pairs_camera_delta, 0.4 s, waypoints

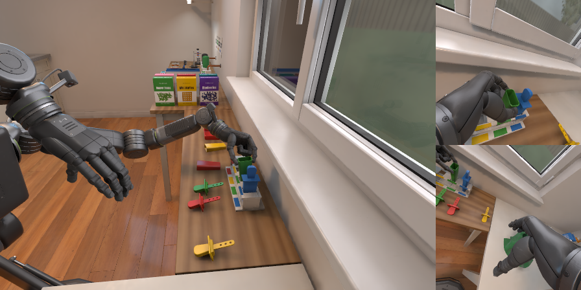R -226 70 434, -2 87 49, 98 12 -17, 96, tips 15 -12 123, 21 106 124, 4 106 125, -13 107 122, -28 104 102. L 89 50 749, 14 87 -47, -99 14 -5, 26, tips 15 -18 124, 15 -73 125, 7 -45 63, -10 -43 56, -22 -42 51. Camera 539, 2 -87 -49

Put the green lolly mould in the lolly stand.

R: position x=+0 y=+0 z=+0 rotation rx=+0.0 ry=+0.4 rz=+0.2 | L: position x=+8 y=+28 z=+17 rotation rx=-0.3 ry=-2.9 rz=+5.2 grip=-15 thumb thumb_x=+0 thumb_y=-11 thumb_z=-2 index index_x=+1 index_y=+11 index_z=-2 middle middle_x=+0 middle_y=+1 middle_z=+1 ring ring_x=+0 ring_y=+1 ring_z=+0 little little_x=+1 little_y=+1 little_z=+1
